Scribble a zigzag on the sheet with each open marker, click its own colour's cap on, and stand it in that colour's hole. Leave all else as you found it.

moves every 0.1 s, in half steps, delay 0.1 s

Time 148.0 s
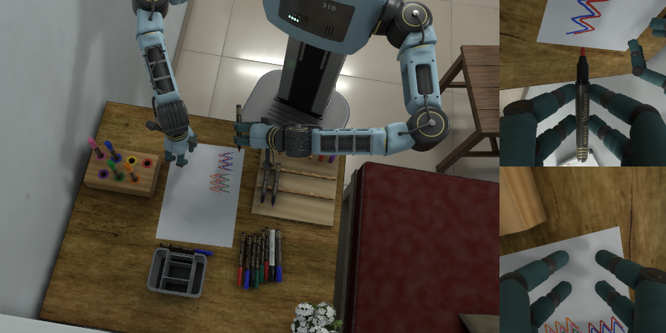C568 R463797385501600499536500593025t519479631i519520631m481521631r481480631e446725458 L506783395436564543423447464007t519511629i519488630m481488630r481511630e615738377

R602450500492492475500t500501500 L618434449459526515500
R623466499491492471500 L618436449459526515500e604468531
R634474498492492467500 L616436447459526515500t499465475
R640478498491490465500e511508482 L618438449461526516500
R642480498491490463500e512514479 L618444449461526516500
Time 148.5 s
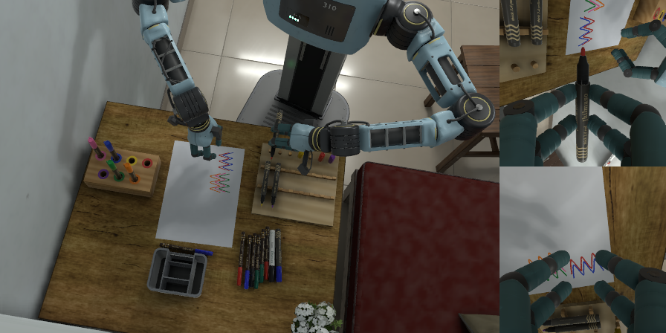C568 R485787384519598495531499595024t519480631i519520631m481520631r481480631e446722458 L530769384435568534426433495007t518511629i519488630m481488630r481511630e638732382

R642480498489490464500e514514479 L618458449461526516500
R640480498489490464500e516520476 L616476449459526515500
R640480498489490466500e522522470 L616492449459526515500
R640480498489492466500e525522467 L616500449459524515500
R640482498489492466500e529526464 L618508449459524517500
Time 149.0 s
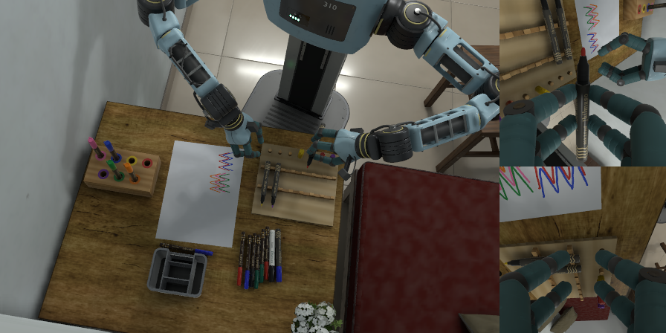C568 R515783384542590491523499597024t519480631i519520631m481520631r481480631e450724453 L554763373433569525437428528007t518511629i519488630m481488630r481511630e657729395

R635486498490494469500e532524461 L618508449459524517500
R630494499493494477500 L616508449460526514500
R625506499 L601506456464522513500
R621512498 L579504465472518511500
R617516499499500496500e566504448 L552502478481512506500
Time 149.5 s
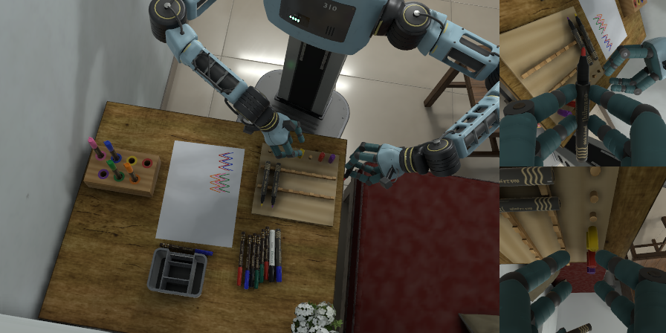C568 R543781383557582489519500598024t519480631i519520631m481520631r481480631e457728445 L578764363428567518452434557007t518511629i519488630m481488630r481511630e668728409

R615518500e572502450 L528502489490506503500
R601516500m500501500 L510500497
R580512500
R552508500
R528504502
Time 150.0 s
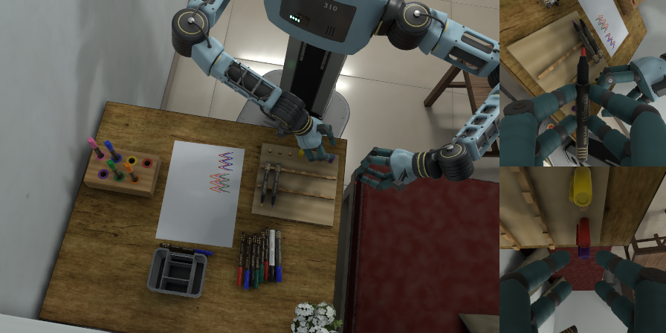C568 R564785383558581489519500598024t519480631i519520631m481521631r481480631e471729436 L583765360427567517456436563007t518511629i519488630m481488630r481511630e670727412

hold
hold
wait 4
R497500503 L497500503
hold
hold
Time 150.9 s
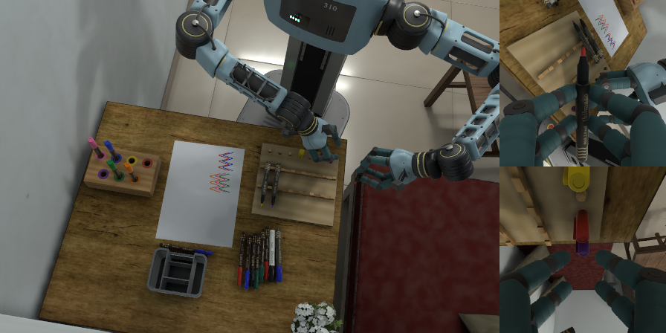C568 R566785383558581489519500598024t519480631i519520631m481521631r481480631e474730434 L583765360428567517455436563007t518511629i519488630m481488630r481511630e670727412

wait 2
R499508503 Lt501465476i500549442m500549444
R498518501
R498530501
R498536501
R501534502
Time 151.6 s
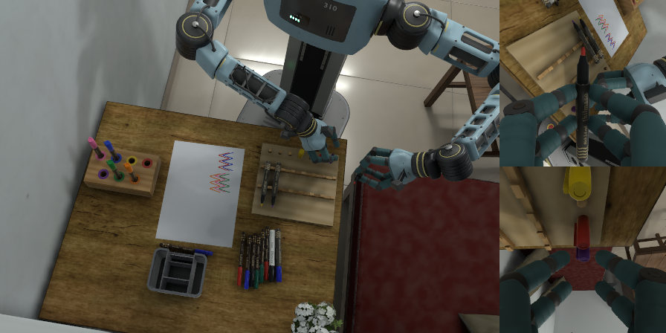C568 R566787383558581489519500598024t519480631i519520631m481521631r481480631e474731434 L582765360428567517455436563007t519511630i519489630m481488630r481511630e670727412

R501524502
hold
R499504503
hold
R499500503
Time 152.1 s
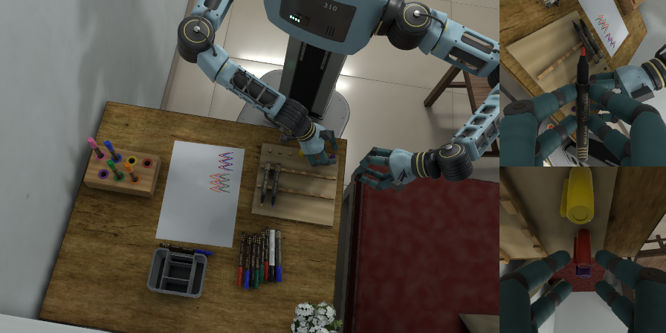C568 R566793383558581489519500598024t519480631i519520631m481521631r481480631e474734434 L582765360428567517455436563007t519511630i519489630m481488630r481511630e670727412

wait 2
Rt500505500i500495500m500495500r500504501
hold
Rt500505500i500495500m500495500r500504500
Rt500504500i500495500m500495500r500505500
Rt500503499i500495499m500496499r500504499
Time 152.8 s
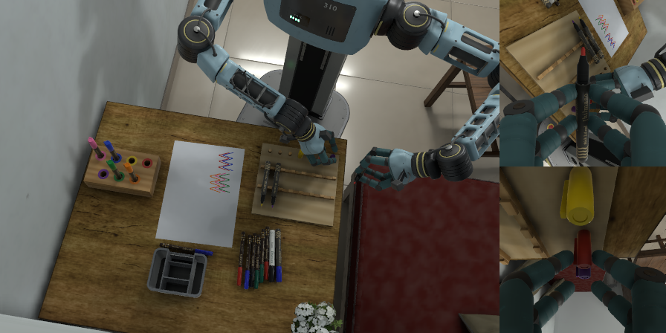C568 R566793383558581489519500598016t519484631i519516631m481516631r481484631e474734434 L582765360428567517455436563007t519511630i519489630m481488630r481511630e670727412

Rt500506497i500491496m500492496r500508496
Rt500508496i500486494m500489495r500511495
Ri500487494
Rt500508498i500486495m500493498r500507498
Ri500487495m500496499
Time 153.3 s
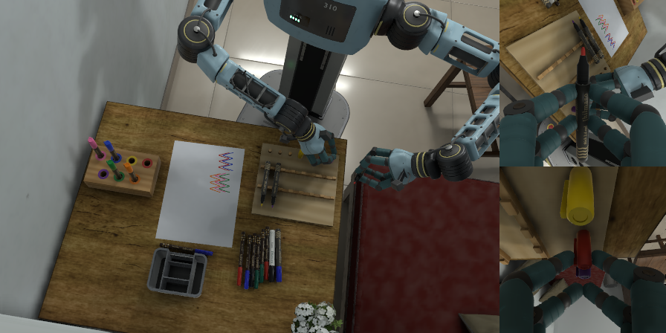C568 R566793383558581489519500598013t519486630i519515631m481507628r481493627e474734434 L582765360428567517455436563007t519511630i519489630m481488630r481511630e670727412

hold
hold
hold
R499490503t500519491i500472485m500482489r500518489 L499498504494502502500
R499480503t500532479i500456465m500465471r500535471e503486497 L499498504487506504500
R496462501502502499500t500539469i500449446m500458454r500542454e499476498 L499498504478512509500
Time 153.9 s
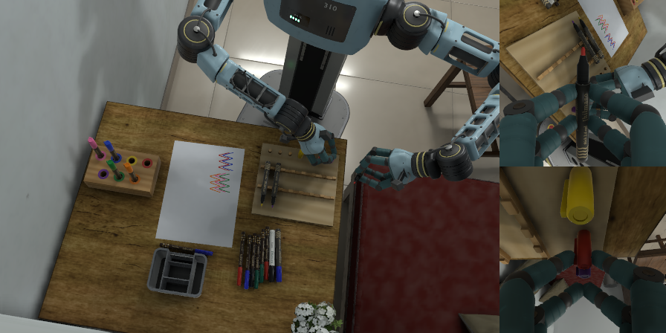C568 R566793383558581489519500598012t519486631i519514631m481506628r481495628e474734434 L582765360427567516456436563007t519511630i519489630m481488630r481511630e670727412

R491444499505504496500i500449445r500541454 L499498504470518511500
R479426488510510493500t500537471i500448444m500459454 L499498503465522515500
R468412478517516486500r500541454 L501498502461524516500
R456402467523522480500 L499500503459524517500
R451398463526524477500e481484512 L497500505460522514500
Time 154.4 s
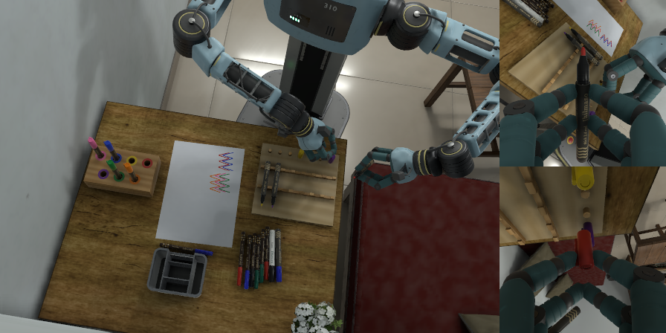C568 R563781381560580490524495597010t518489629i519515631m481505627r481496627e472729435 L582765360424564512469448580007t519511630i519489630m481488630r481511630e671727414

R446396462528526477500e484478509 L487500506466520513500
R446394462528528477500 L471498509474516510500
R446394462530528476500 L451498511483510507500
R446396460530528476500 L431498513
R450402459530528476500 L421498516496502501500
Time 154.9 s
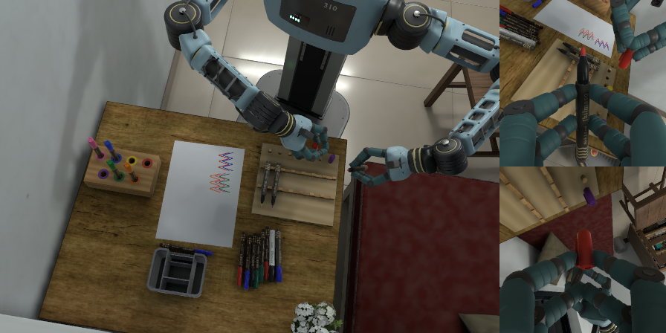C568 R552757371571570493540468586010t518489629i519515631m481505627r481496627e468725437 L577765361420559508485467593007t519511630i519489630m481488630r481511630e671727415

R453414458528528477500 L419498517
R465436454528528477500e518488490 L433496514
R474460451528528477500e526494483 L449498512
R483480447528528477500t500536473i500448443 L471498507
R489494445528528477500
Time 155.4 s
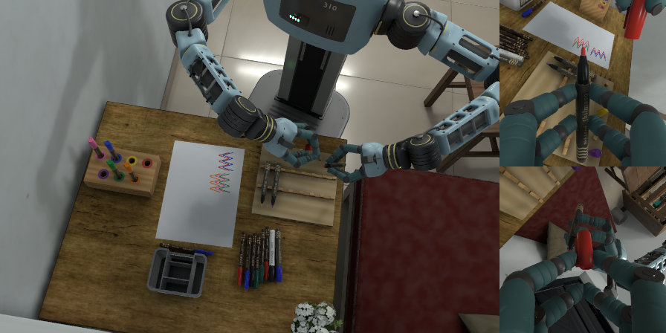C568 R544742361581559492548444567010t518489629i519515631m481505627r481496627e470723436 L563765363420559508486468594007t519511630i519489630m481488630r481511630e667728407

R492500446526528477500
R495504451525526480500 L499498504
R502512466520522483500
R509516481515514489500
R513518494508508493500
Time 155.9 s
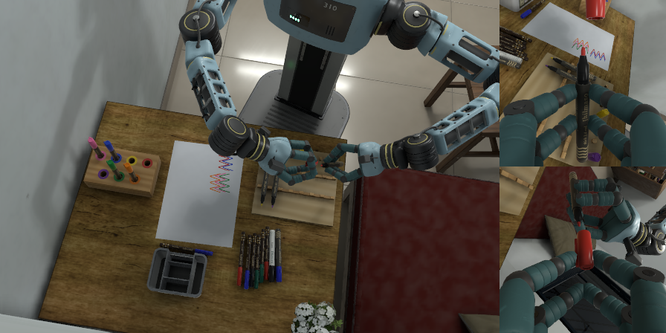C568 R544743351586549487549426546010t518489629i519515631m481505627r481496627e478725433 L562765364420559508486468593007t519511630i519489630m481488630r481511630e666729407

R511516503
R508510506
hold
hold
R499500504
hold
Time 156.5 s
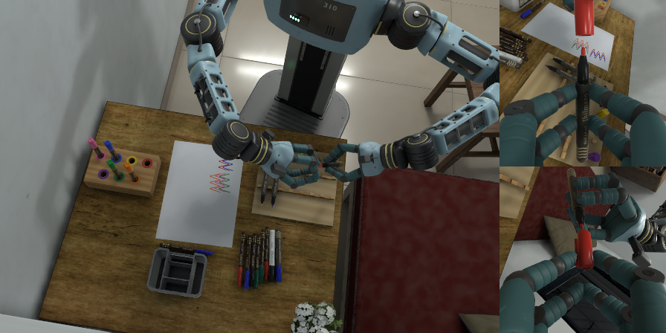C568 R546746350587547486548424543010t518489629i519515631m481505627r481496627e479728432 L562765364420559508486467593007t519511630i519489630m481488630r481511630e667729407

hold
R503512503506500492500
R508524504512500484500
R513530507512500484500i500448442
R513526508507500487500
R512518511
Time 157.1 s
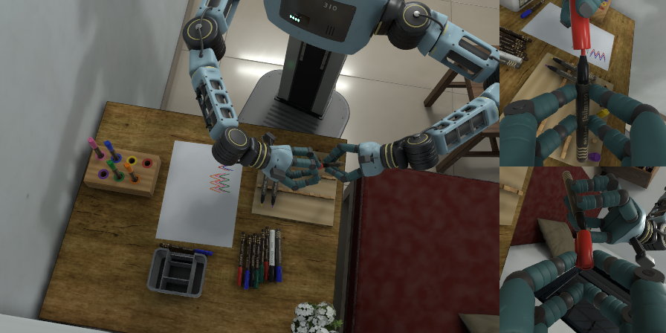C568 R547749351590542489543418539010t518489629i519515631m481505627r481496627e480731432 L562765363420559508486467593007t519511630i519489630m481488630r481511630e666729407

R509512510
R507502510499500503500
R510496512497500505500
R510494512493500511500
R510496512488502516500
